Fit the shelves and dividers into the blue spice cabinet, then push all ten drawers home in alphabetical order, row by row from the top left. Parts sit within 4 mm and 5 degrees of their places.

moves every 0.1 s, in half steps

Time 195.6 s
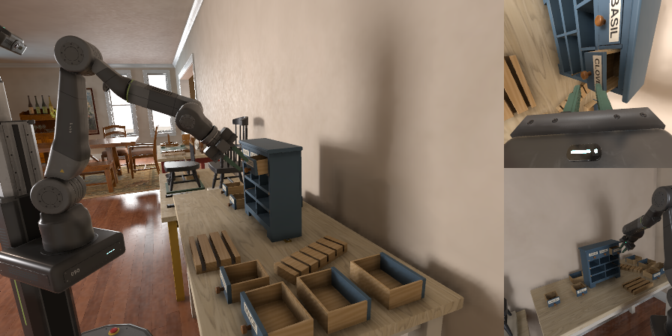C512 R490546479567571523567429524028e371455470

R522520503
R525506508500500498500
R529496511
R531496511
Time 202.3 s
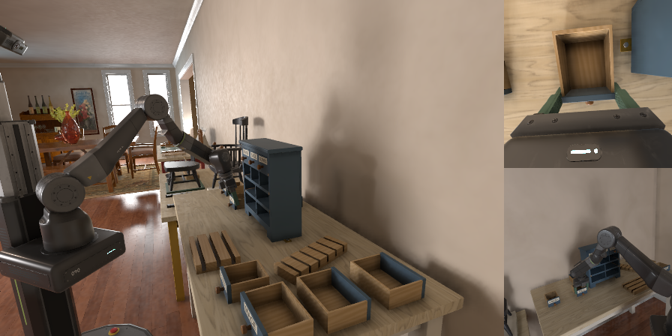C512 R473610571523597508533500406088e400494528

R498500500500500500490
R498500500500500500490
R500500500500500500490
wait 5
R498488498
R498476498
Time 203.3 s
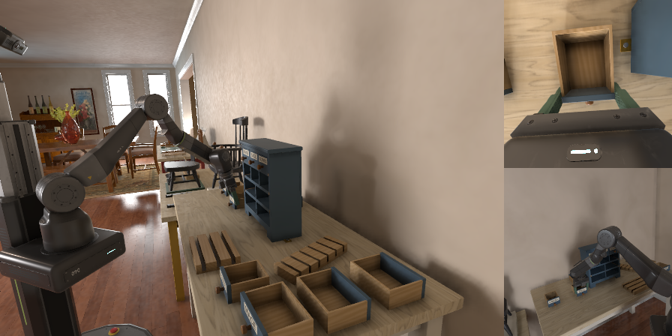C512 R473610571523597508533500406088e400494528

R497460495500498500500
R492448489500492500500
R478442472500480502500
R463440454499468504500
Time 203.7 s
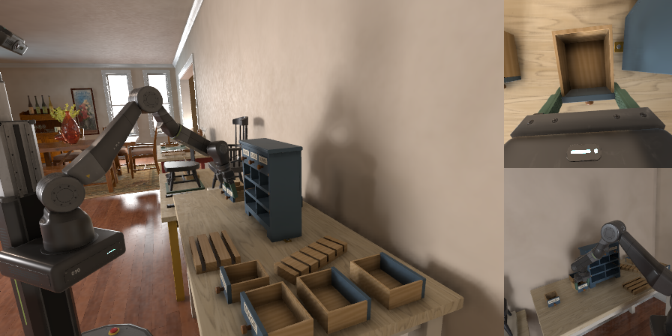C512 R471600568522597509540500408088e396487523

R451434436497460504500
R445428425497458506500
R444424416497462506500
R451424411497470504500
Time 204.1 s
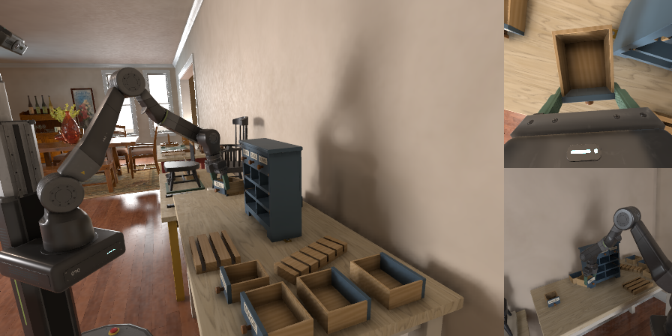C512 R460585553515598513564501424088e387472509

R464426405498490502500
R481430402500510500500
R498436409503530496500
R510444421503540494500
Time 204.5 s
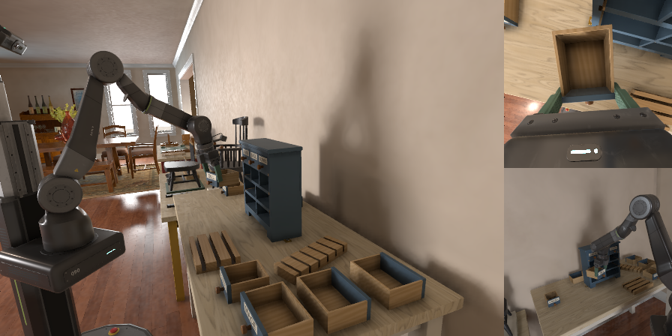C512 R456571533516598513561501421088e377461494

R516458438501538494500
R517470454501530496500
R522482477500520498500
R527490496502510498500
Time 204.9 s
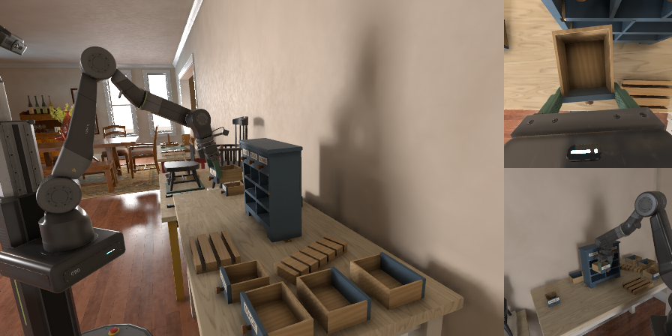C512 R461564524521597510541500409088e374459489

R526496504
R519498505
hold
hold
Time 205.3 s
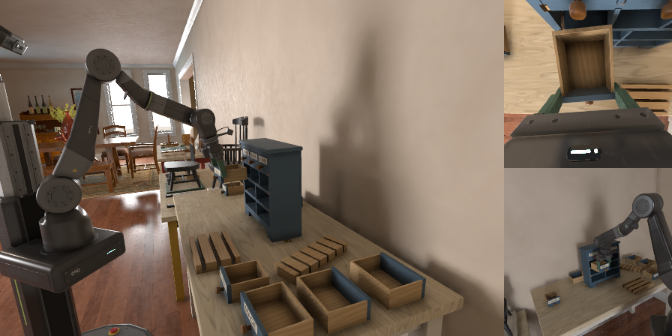C512 R464564525522597510541501409088e377460490

hold
hold
hold
R502498500
R504498501
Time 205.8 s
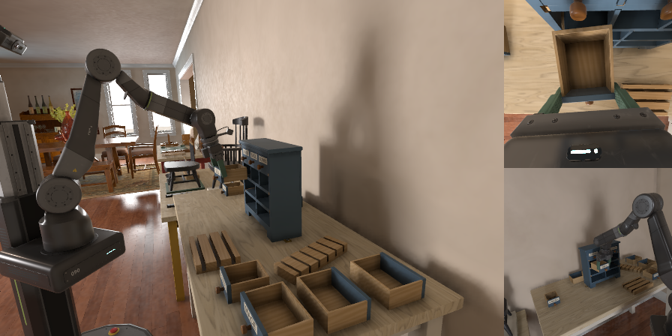C512 R464564525522597510541501409088e377460490

R506496501
R508496501
R508498503
R508498503
